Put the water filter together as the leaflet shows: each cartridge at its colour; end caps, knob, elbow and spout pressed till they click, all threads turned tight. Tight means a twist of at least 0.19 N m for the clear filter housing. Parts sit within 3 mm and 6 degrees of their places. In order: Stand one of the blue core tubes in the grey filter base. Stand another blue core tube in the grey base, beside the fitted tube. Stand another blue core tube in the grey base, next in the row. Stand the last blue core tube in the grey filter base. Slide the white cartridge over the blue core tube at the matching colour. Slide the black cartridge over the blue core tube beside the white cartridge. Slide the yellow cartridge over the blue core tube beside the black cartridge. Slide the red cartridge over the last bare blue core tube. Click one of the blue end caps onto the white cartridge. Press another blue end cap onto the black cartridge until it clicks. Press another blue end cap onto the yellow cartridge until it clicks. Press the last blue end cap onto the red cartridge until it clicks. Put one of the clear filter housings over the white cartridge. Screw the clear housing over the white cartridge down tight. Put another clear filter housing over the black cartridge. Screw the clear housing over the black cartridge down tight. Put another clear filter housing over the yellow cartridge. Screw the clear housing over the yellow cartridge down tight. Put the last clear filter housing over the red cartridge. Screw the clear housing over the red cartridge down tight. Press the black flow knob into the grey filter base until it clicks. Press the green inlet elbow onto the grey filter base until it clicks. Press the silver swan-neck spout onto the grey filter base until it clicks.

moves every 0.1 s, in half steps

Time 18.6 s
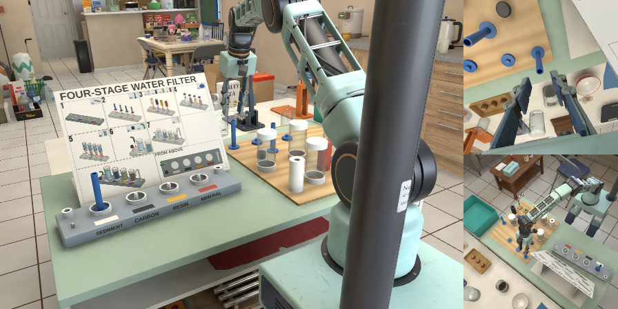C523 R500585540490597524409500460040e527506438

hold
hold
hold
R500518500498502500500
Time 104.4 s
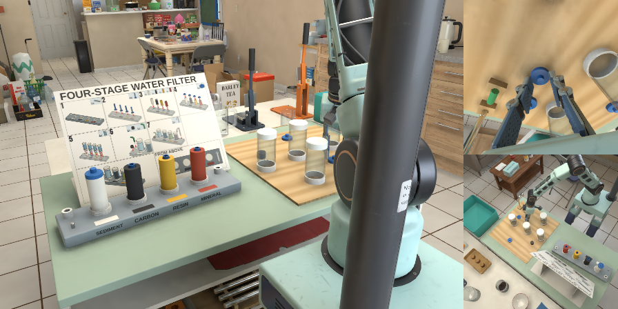C523 R575611505507597524404500528032e545488424

hold
R500500502500500500467
hold
hold
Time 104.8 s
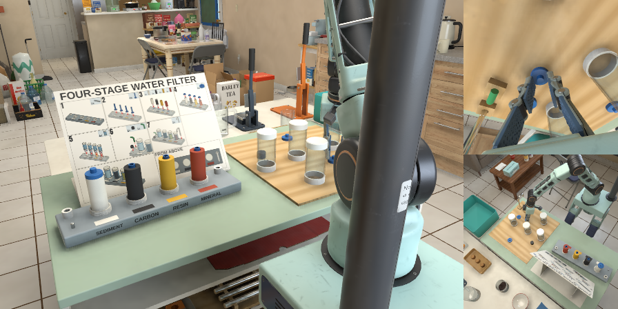C523 R575611505507597524404500528019e545488424

hold
hold
hold
hold
hold
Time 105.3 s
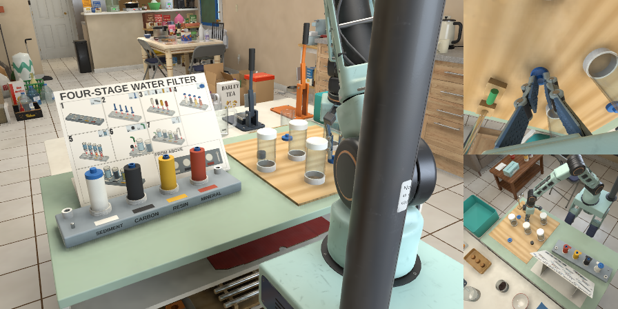C523 R575611505507597524404500528012e545488424

R498476498
R493448495500498500500
R476426488500494500500
R456418481500488500500
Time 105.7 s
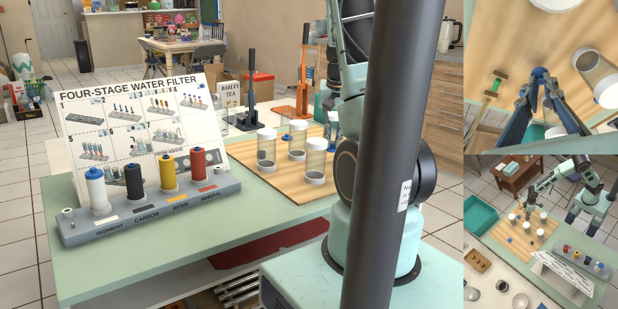C523 R572601504507597525404500526012e544484417

R436424472498484500500
R424436466498482500500
R416448465498478500500
R411454462498476502500
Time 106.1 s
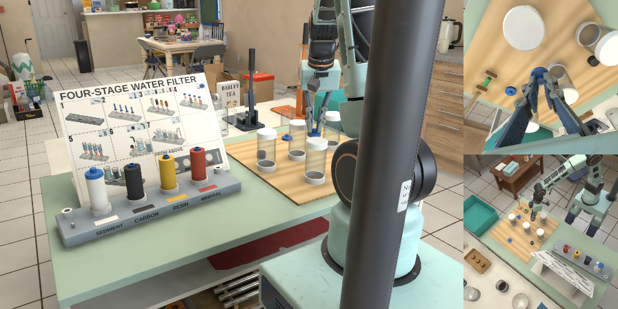C523 R554585496503597526400500510012e543477403

R407462459500476502500
R407470459500476500500
R405474459498476500500
R403476459498476500500
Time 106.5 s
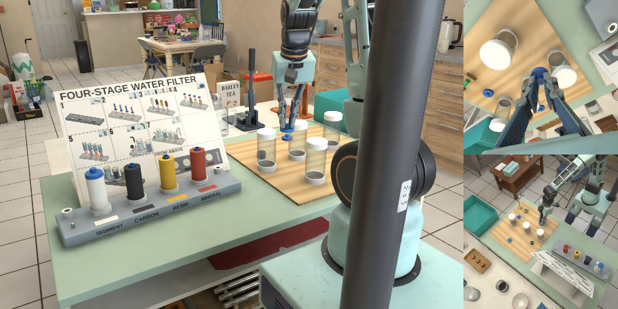C523 R533578487499597526400501492012e543473391

R403480459500476502500
R403482457498474502500
R401484456498474500500
R399488458500474500500
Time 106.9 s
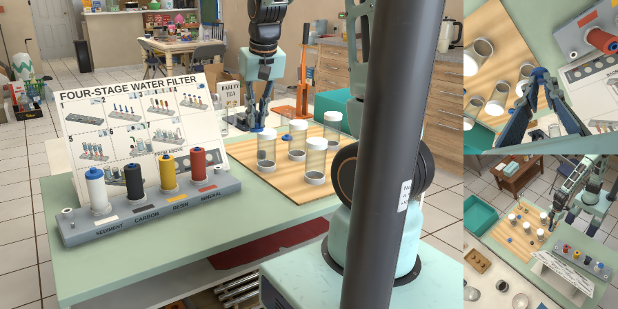C523 R511574477494597525404501473012e543472385

R401490456500476502500
R405492457498476502500
R403492459498474502500
R399496458500474500500
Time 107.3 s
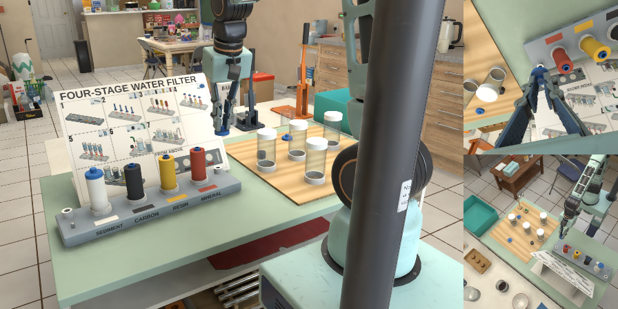C523 R493573469490597523410500457012e541471383

R403498457500476500500
R403498457500476502500
R403500459500474502500
R400504456500474502500
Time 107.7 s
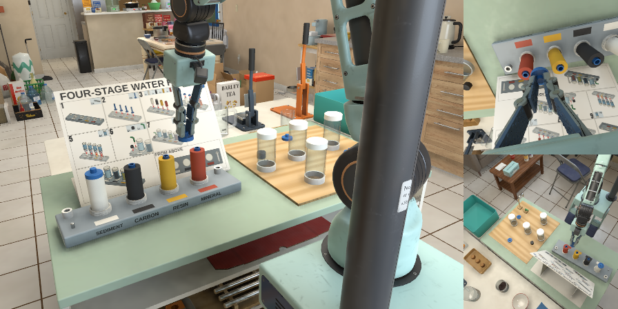C523 R468572458486597520421501439012e536472385

R401506456500474502500
R403508457500476502500
R411512460500478500500
R419516463500478500500
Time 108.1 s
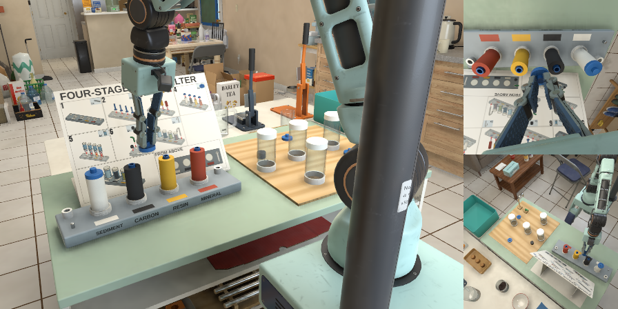C523 R447575449483597517433501425012e527475388

R443520475500484502500
R468518487500492502500
R483512493500496502500
R492506497
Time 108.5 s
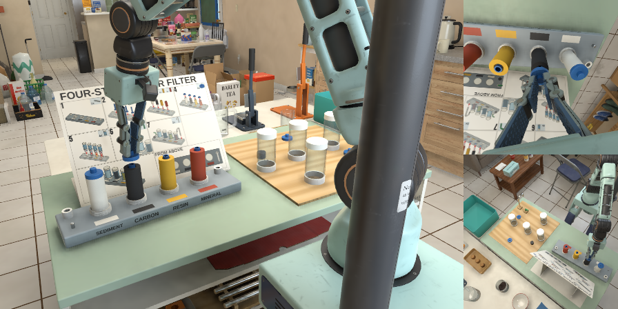C523 R440578446481597516438501421012e522477390

hold
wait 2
R500500500
R500506500
R500514498502498502500
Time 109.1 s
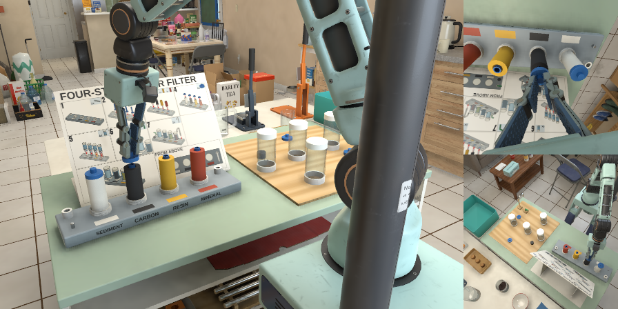C523 R440579446481597516438500421012e522477390

R502518498
R502514500
R500512500
R498510500
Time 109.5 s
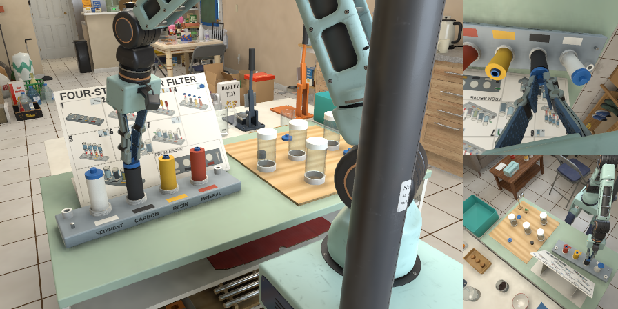C523 R441582446480597516439500421012e522477391

R500506500
hold
R500502500
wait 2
R500510500
R498518502
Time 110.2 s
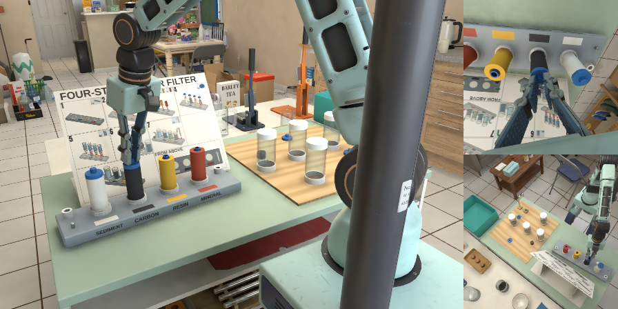C523 R441583446479596516439500421012e521478391

R498524502500500500500
R498530502
R500532500
R500534500
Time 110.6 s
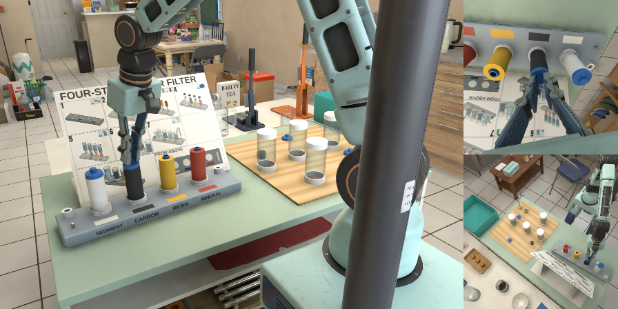C523 R440583446478596517439500421012e521478391

hold
hold
R500522500
R500512500
R502506498
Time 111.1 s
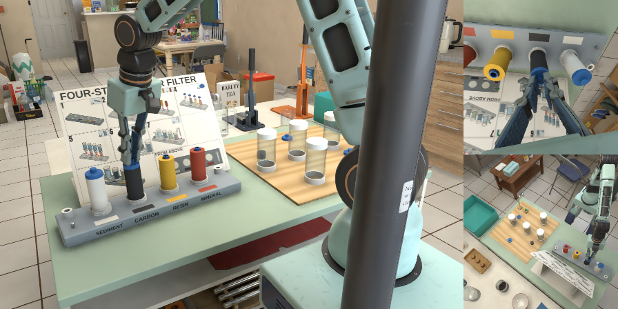C523 R440583446478596517439500421012e521478391

R502500498
R500492498
R500484500
R500486500
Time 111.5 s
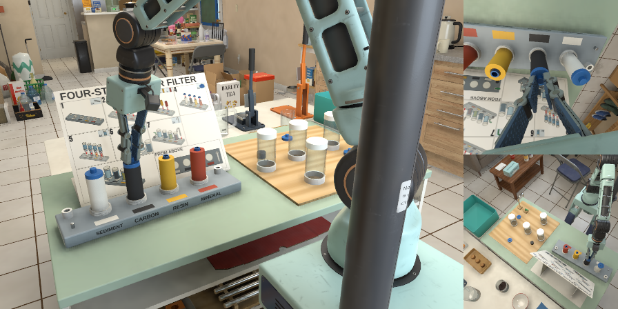C523 R441581446479596516439500421012e522477390

hold
hold
R498508500
R498516502500500500517
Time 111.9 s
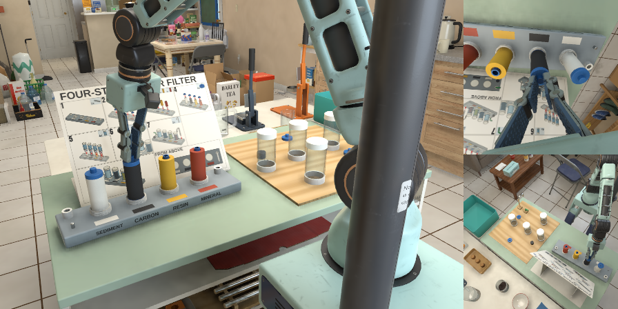C523 R441581446479596516439500421012e522477390

hold
hold
hold
R500500500
hold
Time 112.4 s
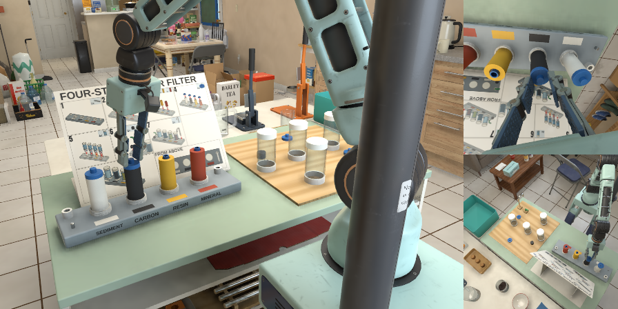C523 R441583446479596516439500421029e521478391

hold
R511482510500502500500
R525466524500506500500
R545464547500512500500
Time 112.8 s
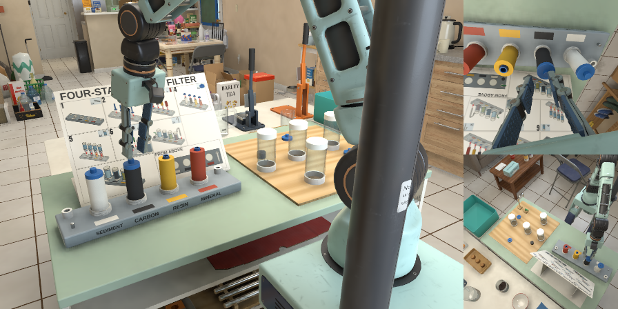C523 R444578450480596517436500423029e523477390

R563474566498518500500
R572484574498520500500
R574492574500520500500
R574498574500522500500
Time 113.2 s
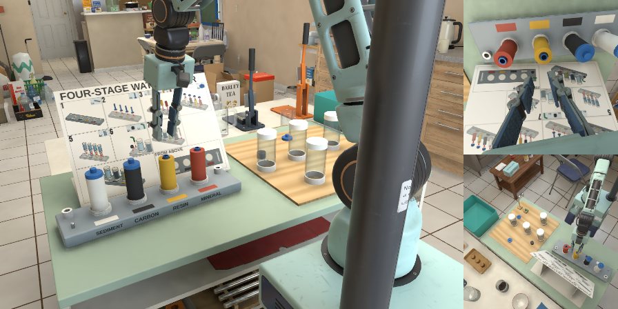C523 R458575464482597519427500432029e528476392

R574500574500520500500
R575504578500520498500e500504516
R573506576500520498503
R570508573502520500500
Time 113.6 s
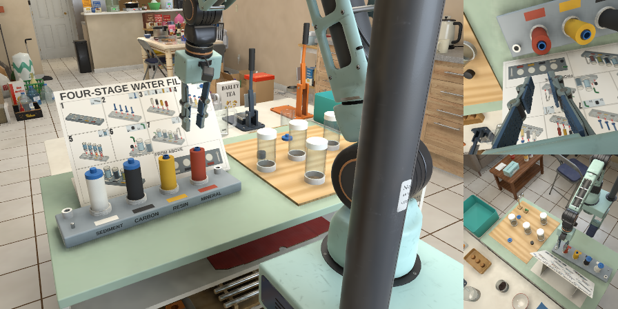C523 R476576482486597521416500446031e529477396

R575508576502522500500
R575510576500522500500
R573512576500520498500
R572514574502520498500
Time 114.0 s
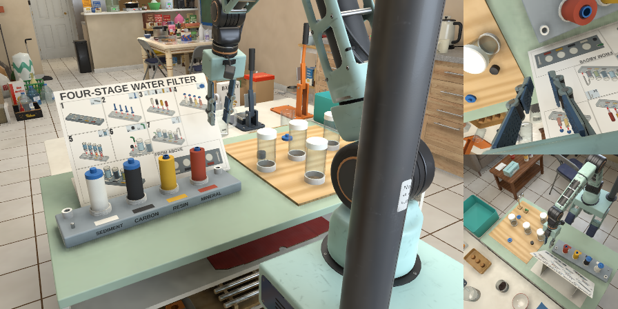C523 R492578499490597523409500460032e529480404

R574514574502520500500
R574516574502520500500
R573518576500520500500
R570518573500520500500
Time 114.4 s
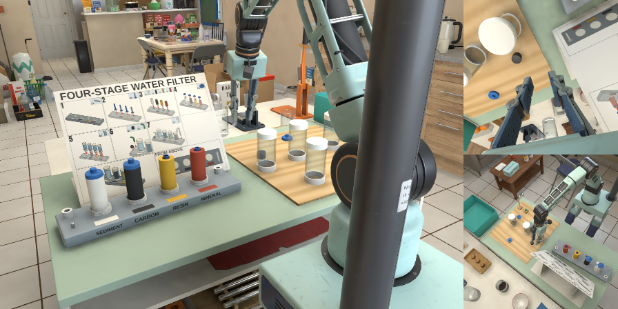C523 R508582516493597524403500474032e530485415

R570520573502520500500
R572522572502520498500
R574522574502520498500
R570524573502520500500
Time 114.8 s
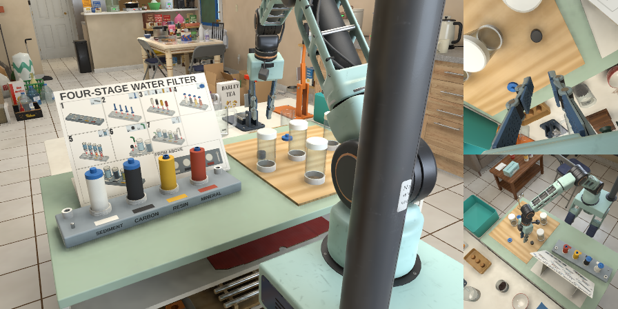C523 R524586532497597525401500490032e532494428

R570528570502520500500
R570532570502520500500
R570534571502520500500
R563538564502516500500
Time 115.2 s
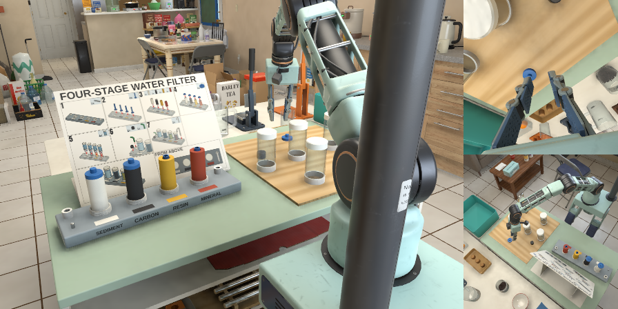C523 R538592545501597525400500503032e536507442

R552542555502514500500
R537540538502510500500
R519534523502506500500
R507518509
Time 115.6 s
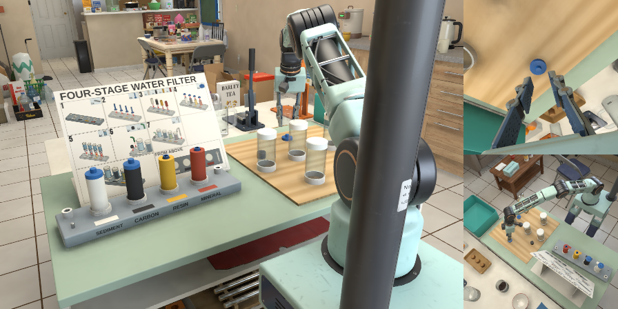C523 R546602554502597525401500511032e540519450

hold
hold
hold
R500514500500500498500
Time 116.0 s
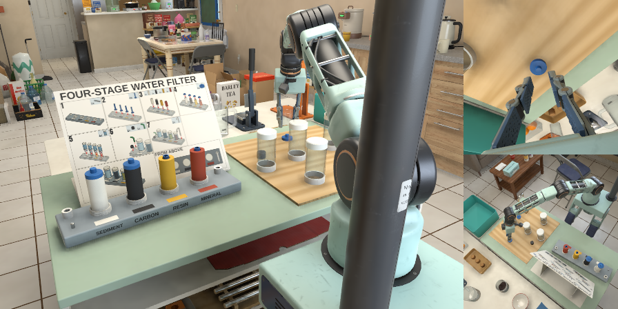C523 R546602555503597526401500511032e540519450

R502528500
R502534500
R500532500
R500526500
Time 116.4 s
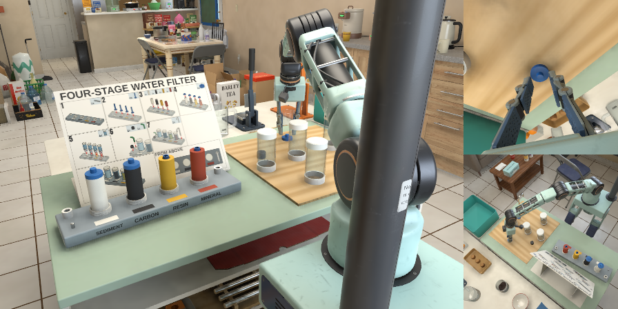C523 R547609554503597526401500511032e540521451

R500518500
R500508500
hold
hold
R500500500500500500467
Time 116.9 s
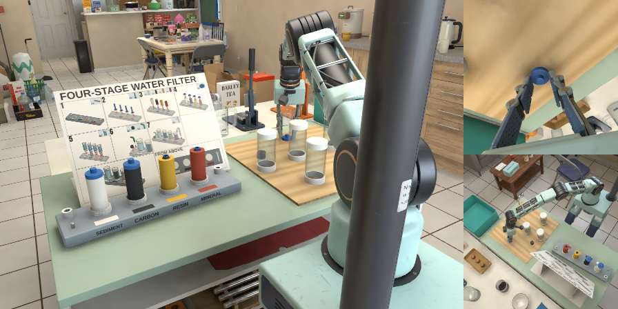C523 R547611555503597526401500511032e540522451

hold
hold
hold
hold
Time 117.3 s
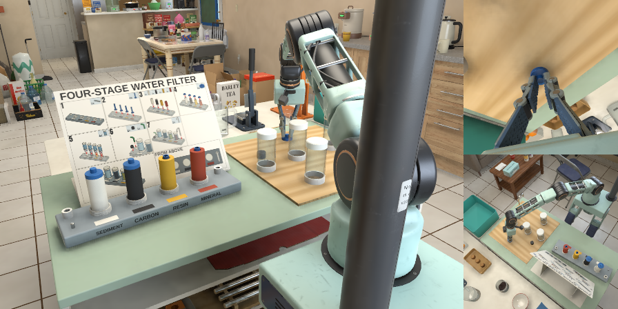C523 R547611555503597526401500511013e540522451

hold
hold
hold
R491482491500498500500
R479462477500496500500
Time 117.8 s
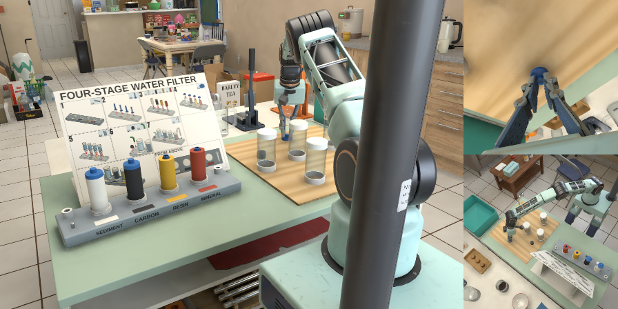C523 R546610554503597526401500510012e539520450

R458450455500490500500
R443452437500484500500
R433456425500482498500
R431460423498482500500
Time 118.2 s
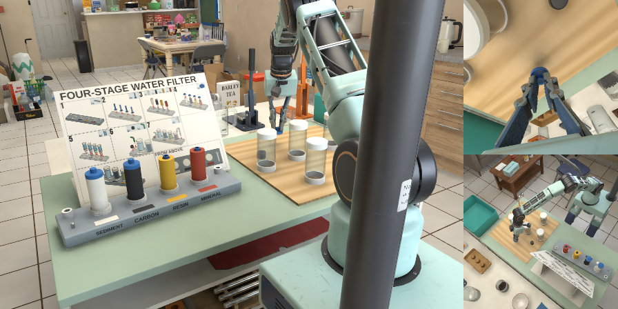C523 R535599541500596528400500500012e534504439

R433464425496482499500
R431464425498480500500
R429466424498480500500
R431468425498482500500
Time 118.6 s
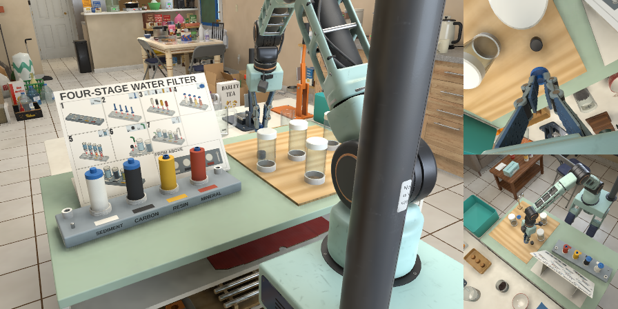C523 R520591524497596527401501485012e531491425

R429470422498480500500
R431468425498480500500
R429470424498480500500
R429472424498482500500
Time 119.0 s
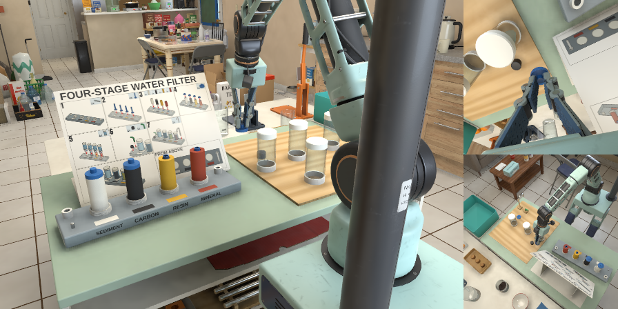C523 R504585507493596526404501471012e530483411

R429472422498482500500
R429472420498480500500
R429476422498480500500
R427478422498480500500
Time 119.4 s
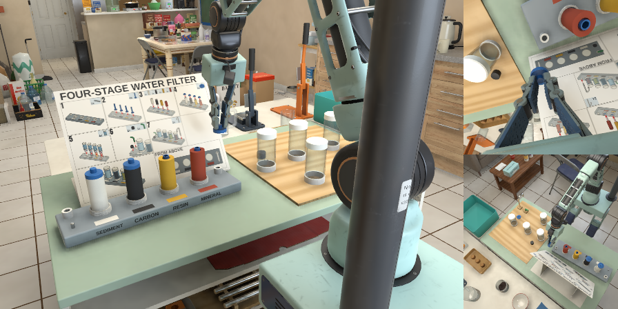C523 R489579490490596525410501457012e531477400

R427478420498480500500
R429480420498480500500
R427484420498480500500
R427490420500480500500
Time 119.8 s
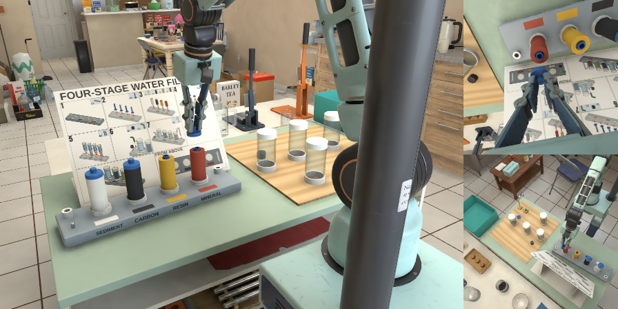C523 R473574472487597522417502444012e531475392

R432498427500482502500
R441506436498484502500
R458516455498488500500
R476522474500494500500
